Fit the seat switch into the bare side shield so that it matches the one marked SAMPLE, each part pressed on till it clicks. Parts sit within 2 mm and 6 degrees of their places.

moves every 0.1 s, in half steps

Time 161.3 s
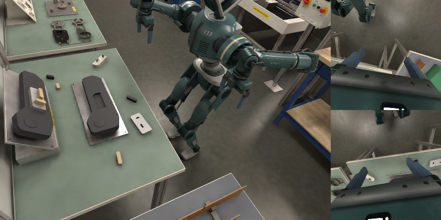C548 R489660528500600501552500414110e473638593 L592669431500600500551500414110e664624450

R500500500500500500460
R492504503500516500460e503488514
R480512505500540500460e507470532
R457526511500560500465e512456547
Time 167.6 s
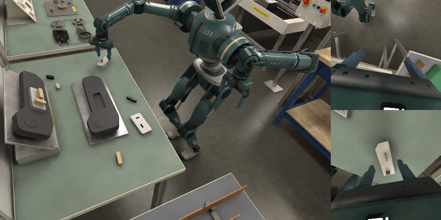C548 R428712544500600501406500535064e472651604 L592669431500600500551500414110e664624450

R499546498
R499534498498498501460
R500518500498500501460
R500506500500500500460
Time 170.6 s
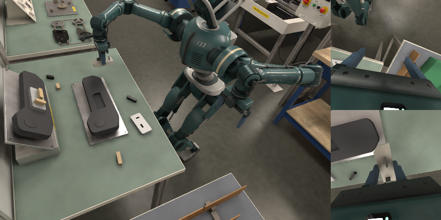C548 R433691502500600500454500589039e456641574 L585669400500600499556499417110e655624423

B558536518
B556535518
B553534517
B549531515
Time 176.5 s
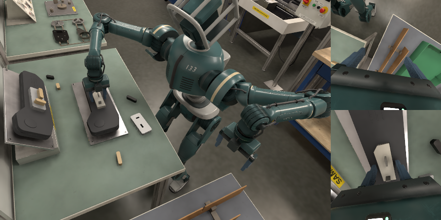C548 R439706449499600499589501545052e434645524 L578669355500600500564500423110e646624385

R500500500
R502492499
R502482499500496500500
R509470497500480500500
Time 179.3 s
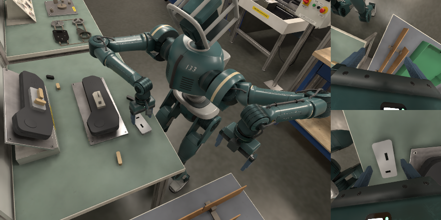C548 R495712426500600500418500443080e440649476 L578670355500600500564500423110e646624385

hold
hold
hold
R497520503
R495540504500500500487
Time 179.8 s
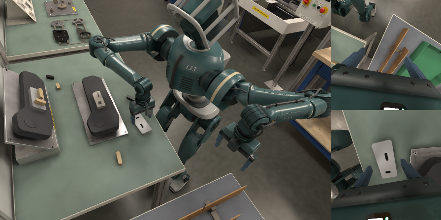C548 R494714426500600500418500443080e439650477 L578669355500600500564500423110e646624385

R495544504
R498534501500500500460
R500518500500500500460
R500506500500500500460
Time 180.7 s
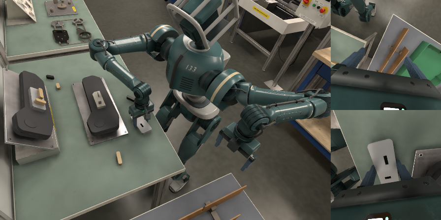C548 R494719427500600500417500444055e439653477 L578670355500600500564500423110e646624385

R494446502500550500500
R489432504500574500500
R481426507500586500500e493454524
R468428511500592500500e491454535
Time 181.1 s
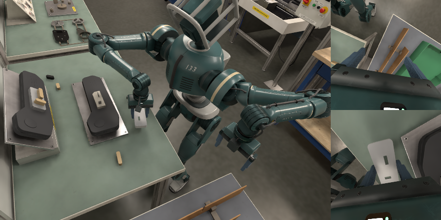C548 R491706428499600500401499489055e438645480 L578670355500600500564500423110e646624385

R459434515500594500500e490458544
R448446521502596499500e486468556
R438458522502596499500e487476560
R430470525500594500500e487484566
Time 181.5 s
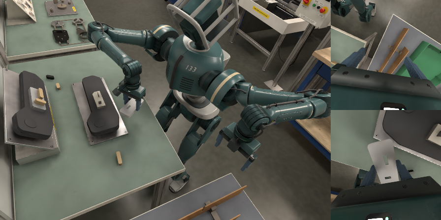C548 R481694432500600500417500556055e436638491 L578669355500600500564500423110e646624385

R426480526500594500500e490488567
R425490527500594500500e492494567
R425496527500594500500e495496563
R425500529500592500500
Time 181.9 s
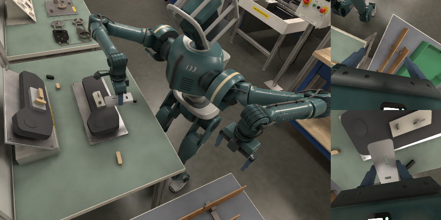C548 R465691437500600500472500596055e434637506 L578669355500600500564500423110e646624385

R425502529501594502500
R426504526501594502500
R432506524500594500500
R440506521500594500500
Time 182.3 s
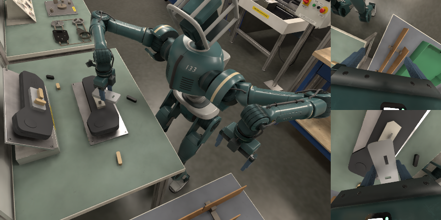C548 R450692443500600500540500592055e434638516 L578670355500600500564500423110e646624385

R449510518500592500500
R462514513500586500500e502500518
R474516509500574500500e502498512
R487514505501544502500
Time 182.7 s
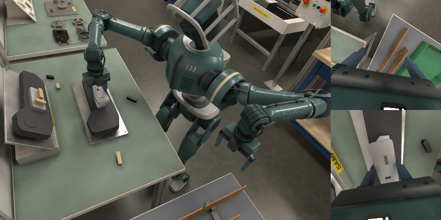C548 R441695446500600500586500551055e434639520 L578669355500600500564500423110e646624385

R496512501501516502500
R500506500500502500500
R500504500
hold
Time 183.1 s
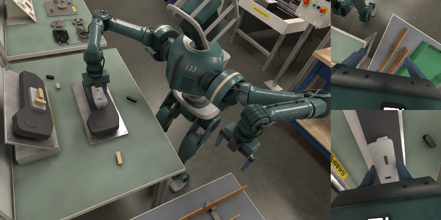C548 R441696446500600500589500545055e434639521 L578669355500600500564500423110e646624385

hold
hold
R496510512
R490520520
R491526518
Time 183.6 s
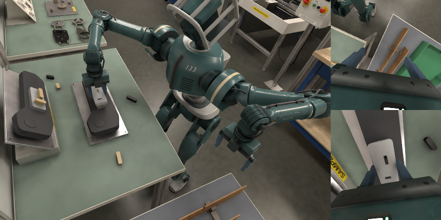C548 R440699448500600500589500545055e435641523 L578670355500600500564500423110e646624385

R498524505
R500524500
R500524500
R500526500
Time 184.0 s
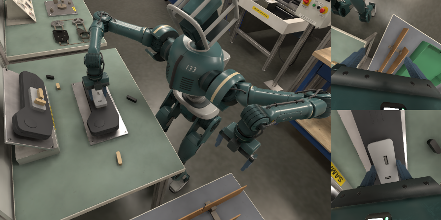C548 R439704449500600501589500545055e434643523 L578670355500600500564500423110e646624385

R500530500
R500530500
R500528500
R500532500
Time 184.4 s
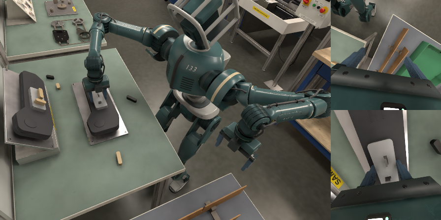C548 R439707449500600500589500545055e434644523 L578669356500600500564500423110e646624385

hold
R500516500
R500502500
R500498500
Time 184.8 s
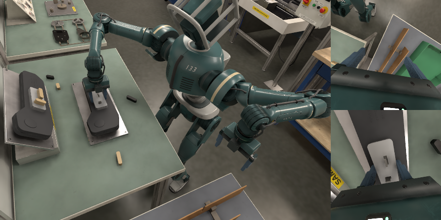C548 R439707449499600500589501545055e434644523 L578670355500600500564500423110e646624385

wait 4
R500496500
R500494500
hold
hold
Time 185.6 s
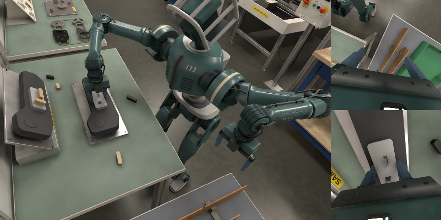C548 R439707449499600500589501545055e434644523 L578669355500600500564500423110e646624385

R500494500499500498513
hold
hold
R501502502502500499500
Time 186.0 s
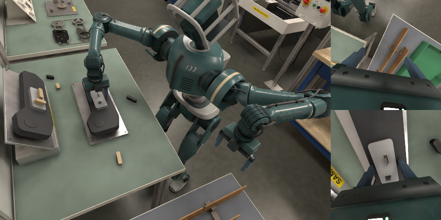C548 R439706449500600500589500545068e434644524 L578669355500600500564500423110e646624385

R500496500
R502486499
R489480506501490502500
R470478517503472501500
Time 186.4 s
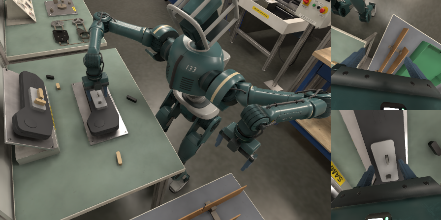C548 R438703450499600501587501550068e434643524 L578670355500600500564500423110e646624385

R449480529503450503468
R434488536506426504500e507494525
R427494539506412506500
R424498537505408509500
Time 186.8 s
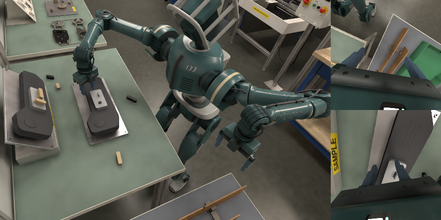C548 R424701457495600502548500587045e436643529 L578670355500600500564500423110e646624385

R424500537503406509500
R424500537503406509500
R424500537501406510500
R425500535500406511500
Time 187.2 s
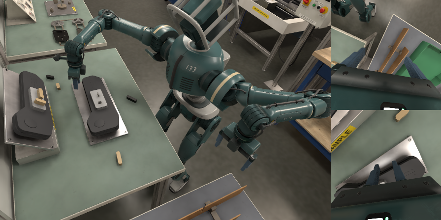C548 R408701465489599497482500598036e438645537 L578670355500600500564500423110e646624385

R427502534498406511500e511508530
R427504534497406510500e513504530
R427506534496406508500
R429508534494408506500
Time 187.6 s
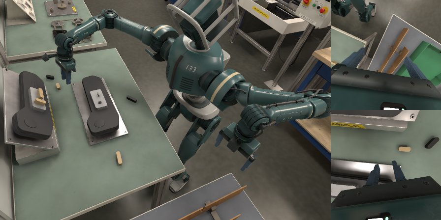C548 R392702472488598486424500565036e440647542 L578670355500600500564500423110e646624385

R433512532494408506500
R435516532493406505500
R446520528492406503500
R457524522492406503500
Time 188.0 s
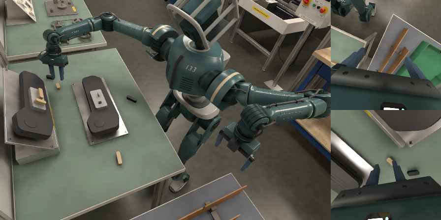C548 R380705479500597475400501503036e439650540 L578669355500600500564500423110e646624385

R470528517492410501500
R484528510493416498500
R494526506496438499500
R499518503498470501500
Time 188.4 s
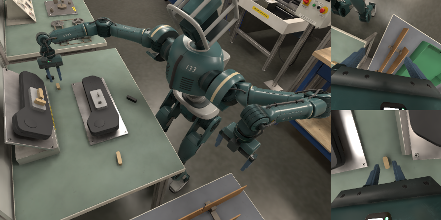C548 R376711480514596474412500453036e435653530 L578670355500600500564500423110e646624385

R501510502
R500506500
hold
hold
hold
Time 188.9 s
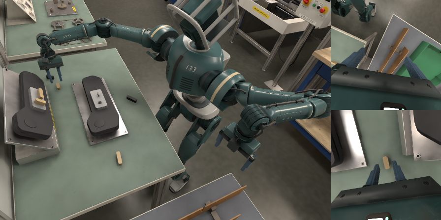C548 R377712481514596474412500452036e435654530 L578669355500600500564500423110e646624385

R501522497
R502542495500498500491
R501546497
R500534500500500500464e498508494
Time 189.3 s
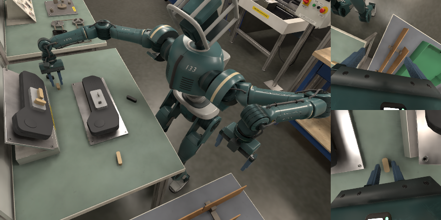C548 R377718480514596474413500452027e435656529 L578670355500600500564500423110e646624385

R500518500e499500496
R500506500
hold
R500500500
R500484500
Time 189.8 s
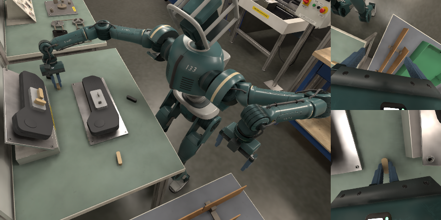C548 R377721480514596474412500452015e435656528 L578670355500600500564500423110e646624385

R504462499500504500500
R512430492500524500500
R526408482500544500500
R544408469498554501500
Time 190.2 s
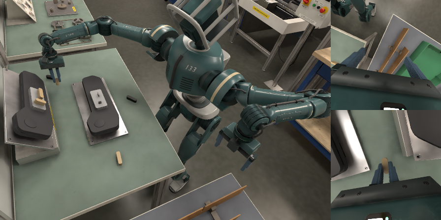C548 R379708478509596473406500467015e437651535 L578669355500600500564500423110e646624385

R562420459498556501500
R578438451497556499500
R587452446499556498500
R593468444499556498500
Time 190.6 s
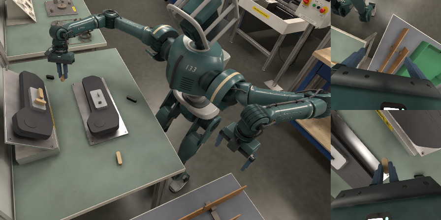C548 R395694468497596471400499507015e441648545 L578669355500600500564500423110e646624385

R596480443499556498500e505488507
R598488442497556499500e498486494
R598492442497556499500e491484480
R596498443499556498500e483480459
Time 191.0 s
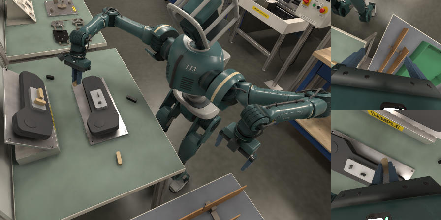C548 R415690456485595474411499546015e441645544 L578669355500600500564500423110e646624385

R597502445499556496500e480476443
R593502446499556498500
R590504449499556498500
R575512459499552498500
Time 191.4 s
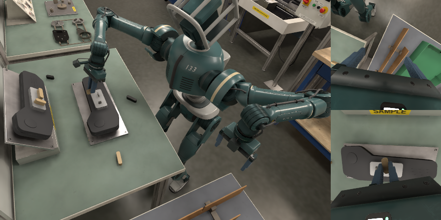C548 R435691445476595482437499578015e436640529 L578669355500600499564499423110e646624385

R557518469499546498500
R533522484499528498500
R514520493
R504514499
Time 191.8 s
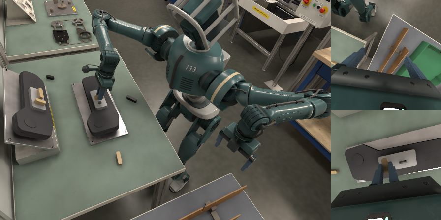C548 R443695441473596487455500589015e434639519 L578670355500600500564500423110e646624385

hold
R498502501
hold
hold
R500500500
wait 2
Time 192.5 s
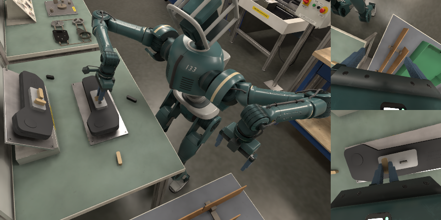C548 R443696441474596487455500589015e434639519 L578669355500600500564500423110e646624385

R499508498
R497514499
R498516501
R501516502
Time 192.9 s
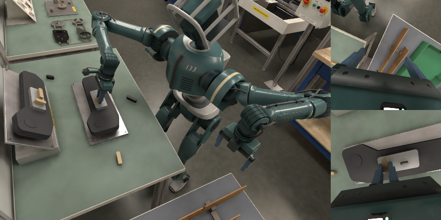C548 R443698441474596487455500589015e434640519 L578669355500600500564500423110e646624385

R503520501e501500496
R500524500
R499520498
R500516500
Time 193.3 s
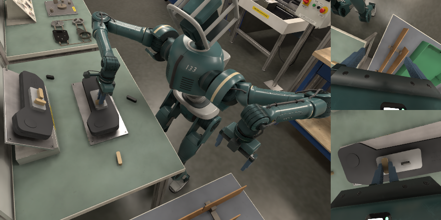C548 R443702441473596487455500589015e434641519 L578669355500600499564500423110e646624385

R500516500
hold
R500506500
R500496500
R500492500
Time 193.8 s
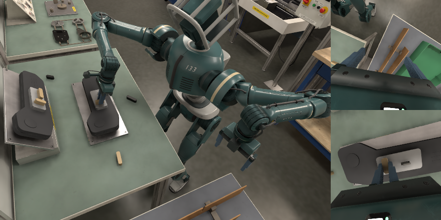C548 R443702441474596487455500589015e434641519 L578670355500600500564500423110e646624385

hold
hold
R499492498501502502513
hold
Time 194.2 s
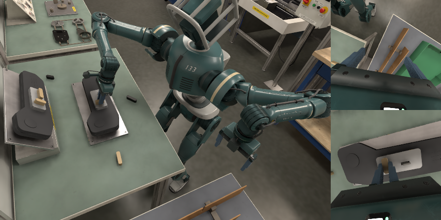C548 R443701441474596487455500590019e434641519 L578669355500600500564500423110e646624385

hold
R501502502500500500500
R501500502
R502484499
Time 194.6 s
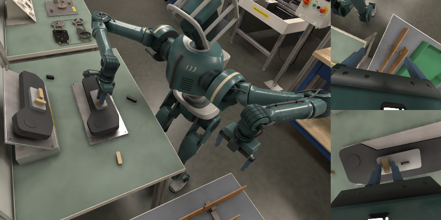C548 R443700441473596487456500590028e434641519 L578670355500600500564500423110e646624385

R507468489500496500500
R522466454503478497500
R540472420504460492508
R549482400507448491500
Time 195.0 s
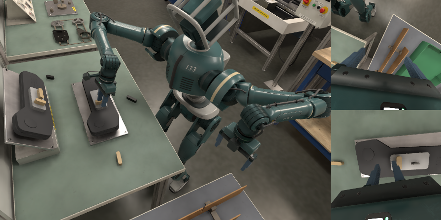C548 R449694429480597485439500579036e434638510 L578669355500600500564500423110e646624385

R552490395507444491500e510488397
R554494394508442493500
R553498397508442493500
R553504397511442494500
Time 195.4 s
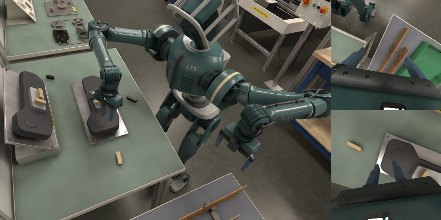C548 R460693407492599486411500546036e437637488 L578670355500600499564499423110e646624385

R552508395511440494500
R551516397511440496500
R549524400510442499500
R543540411511442500500
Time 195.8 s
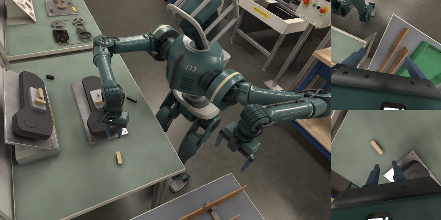C548 R470697385500600493400500505036e448641464 L578669355500600499564499423110e646624385

R535554426511442500500
R523562452510446503500
R512560474508454504500
R503548490505472502500
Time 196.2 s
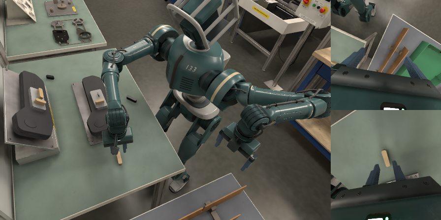C548 R475709376500600501405501469036e460648450 L578670355500600499564499423110e646624385

R499530496
R497514499498498501500
R498506501
R498502501
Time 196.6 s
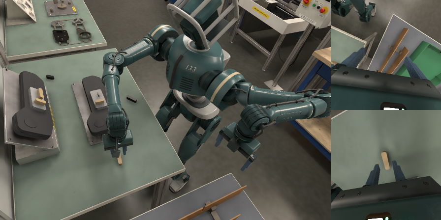C548 R475712376500600500406500467036e461651449 L578669355500600500564500423110e646624385

hold
hold
R500524500
R501546502500500500491
R501550502
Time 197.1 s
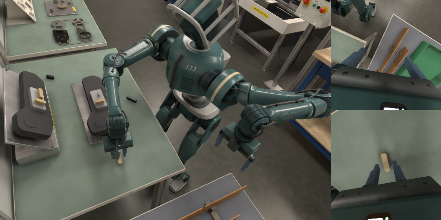C548 R475717376500600500406500467035e461653449 L578669355500600500564500423110e646624385

R500536500
R500520500
hold
hold
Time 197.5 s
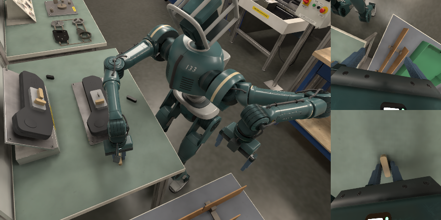C548 R475722376500600500406500467027e461656449 L578669355500600500564500423110e646624385

R500500500500500500473
hold
hold
hold
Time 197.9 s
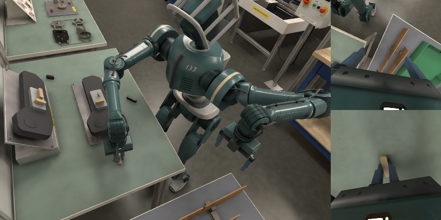C548 R475722376500600500406500467015e461656449 L578669355500600500564500423110e646624385

R500496500
R498482501
R499464503
R495436510500498500500
